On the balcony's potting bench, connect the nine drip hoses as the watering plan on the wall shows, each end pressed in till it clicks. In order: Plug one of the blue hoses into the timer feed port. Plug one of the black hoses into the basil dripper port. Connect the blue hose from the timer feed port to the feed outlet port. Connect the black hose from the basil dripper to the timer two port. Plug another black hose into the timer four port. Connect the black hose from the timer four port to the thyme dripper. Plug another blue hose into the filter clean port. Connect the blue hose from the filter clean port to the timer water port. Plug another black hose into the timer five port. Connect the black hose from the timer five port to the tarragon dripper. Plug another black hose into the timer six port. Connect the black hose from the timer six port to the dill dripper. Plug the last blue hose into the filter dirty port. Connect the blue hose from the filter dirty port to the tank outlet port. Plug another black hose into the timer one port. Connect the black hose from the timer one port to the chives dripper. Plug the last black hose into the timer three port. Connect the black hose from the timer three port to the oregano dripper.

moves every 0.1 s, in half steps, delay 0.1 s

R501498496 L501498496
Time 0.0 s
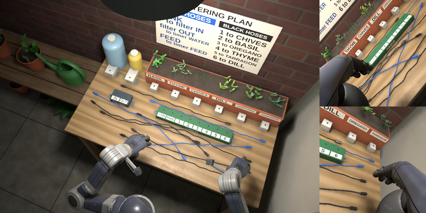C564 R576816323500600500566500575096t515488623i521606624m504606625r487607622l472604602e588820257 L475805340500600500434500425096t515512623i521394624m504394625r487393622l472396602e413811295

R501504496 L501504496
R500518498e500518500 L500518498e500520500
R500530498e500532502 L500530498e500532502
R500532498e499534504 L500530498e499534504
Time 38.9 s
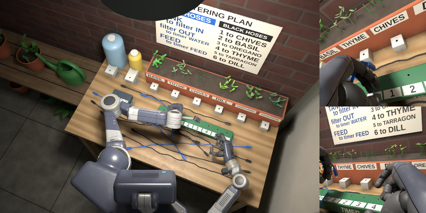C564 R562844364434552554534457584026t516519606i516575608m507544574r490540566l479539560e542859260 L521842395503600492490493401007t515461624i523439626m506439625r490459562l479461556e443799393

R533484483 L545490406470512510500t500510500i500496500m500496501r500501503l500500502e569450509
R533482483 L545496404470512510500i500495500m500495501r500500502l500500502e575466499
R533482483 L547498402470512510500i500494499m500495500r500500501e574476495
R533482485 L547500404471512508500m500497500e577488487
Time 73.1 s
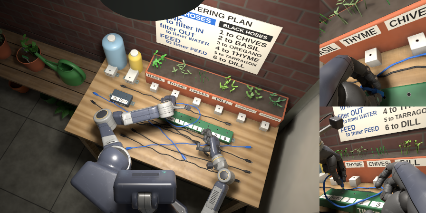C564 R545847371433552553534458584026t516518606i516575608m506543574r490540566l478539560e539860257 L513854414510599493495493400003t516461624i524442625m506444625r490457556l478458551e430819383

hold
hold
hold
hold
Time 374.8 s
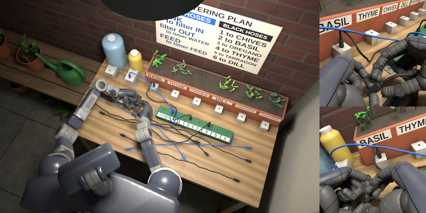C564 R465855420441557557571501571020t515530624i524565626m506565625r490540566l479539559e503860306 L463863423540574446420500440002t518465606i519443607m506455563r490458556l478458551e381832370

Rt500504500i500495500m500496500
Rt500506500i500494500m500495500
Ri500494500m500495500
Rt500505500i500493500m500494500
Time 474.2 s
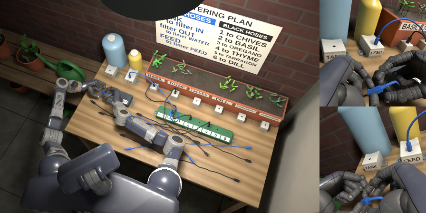C564 R420857440422549539546504589021t515529625i524565625m506565626r490541566l478539559e513834355 L416862443567562460449500414001t518465606i518443608m507455563r490457556l478458551e364829365

R500504498
hold
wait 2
Rt500503500i500499501m500497500
Rt500506500i500496501m500494500
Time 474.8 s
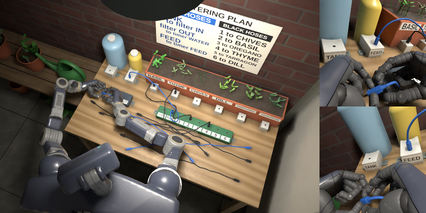C564 R420858440422549539546504589021t515529625i524565625m506565626r490541566l478539559e513834355 L416862443567562460449500414001t518465606i518443608m507455563r490457556l478458551e364829365

Ri500495500r500499500
Rt500505500i500493500m500494500
Rt500505500i500493500m500494500
Rt500503500i500494500m500494500
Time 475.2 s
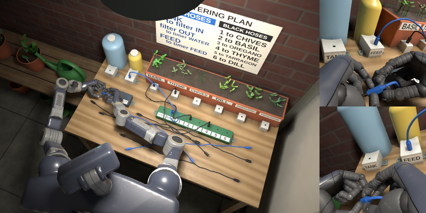C564 R420858440422549539546504589010t515534625i524560626m506558626r490540566l478539559e513834355 L416862443567562460449500414001t518465606i518443608m507455563r490457556l478458551e364829365

Rt500500499i500498499m500494499r500501500
Rt500506498i499495498m500497498 Lt500494498
Rt501511497i499493498m500496498r500501498l501500498
Rt500509498i499495499m500497498r500500497
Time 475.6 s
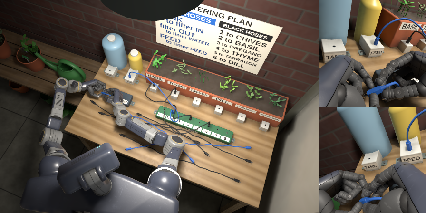C564 R420858440422549539546504589006t515535625i524556626m506554626r490540565l478539559e513834355 L416862443567562460448500414001t517465606i518443608m507455563r490457556l478458551e364829365

Ri499495499l501500497
Rr500500497
Rt502507498l500500498
Rt502508498i499495498r500501498l500501498
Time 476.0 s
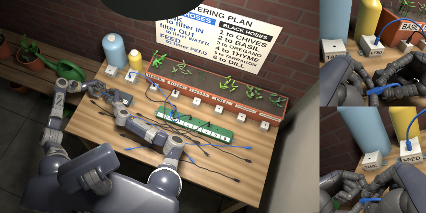C564 R420858440422549539546504589003t514537625i524555626m507554625r490540562l479539556e513834355 L416862443567562460449500414002t517465607i518443608m507455563r490457556l478458551e364829365

Rr500501498 Lt501494497i501506496
Rl500501498 Lt501498499i501503499
Rt502507498i499496499r499501499 Lt500501500i500499500
Lt500502500i500498500
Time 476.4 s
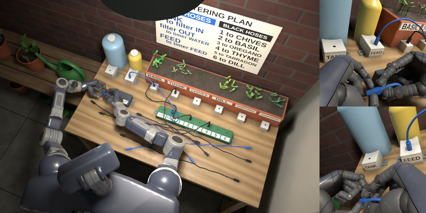C564 R420858440422549539546504589002t514537625i524554626m507554625r491541560l479540554e513834355 L416862443567562460449500414002t517466607i518443608m507455563r490457556l478458551e364829365

Rt501506499i499497499 Lt500503501i499496500
Rt501505499r500500501l500500501 Lt500504500i499496500
Lt500511500i499489500m500501504r500501504l500501503
Ri499497499 Lt499517499i498486500m500500506
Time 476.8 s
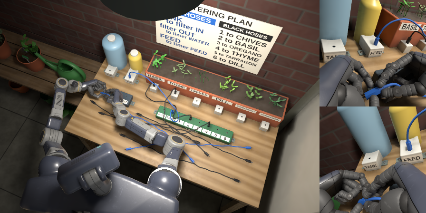C564 R420858440422549539546504589000t514538625i524553626m507554625r490541559l478541554e513834355 L416862443567562459448500414007t517469607i518439608m507455563r490457556l478458551e364829365

Lt499512501m500500506r500502507l501502506
Lt500504500i499494500m500500506l500501503
Lm500501505r500499503l500500503
Lr500500502l500500502
